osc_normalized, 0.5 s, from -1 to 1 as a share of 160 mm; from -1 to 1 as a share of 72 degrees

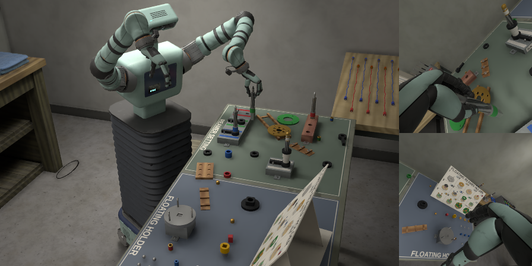R 592 -333 1360, -1 0 -100, 100 0 -1, 81, tips 13 -10 103, 18 89 104, 3 90 105. L 514 211 1104, -1 0 -100, -85 -53 1, 11, tips 13 -27 104, 21 -50 105, 5 -50 105. Base. Camera 1787 -1147 1952, -68 55 -49, 65 76 -3

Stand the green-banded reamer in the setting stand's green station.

[-0.077, 0.025, 0.032, -0.001, -0.006, 0.000, -1.00, 0.000, 0.000, 0.000, 0.000, 0.000, 0.000, 0.000, 0.000, 0.000, -0.059, 0.018, 0.022, -0.001, -0.006, 0.000, 1.00, 0.000, 0.000, 0.000, 0.000, 0.000, 0.000, 0.000, 0.000, 0.000, -0.447, 0.096, -0.006]
